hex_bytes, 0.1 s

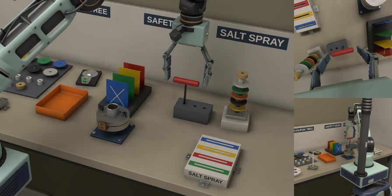R 139 645 1188, 0 100 0, -94 0 35, 105. Base. Camera 775, 2 52 86, 100 -3 0

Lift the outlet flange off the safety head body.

8028007878008007E53D1800800800
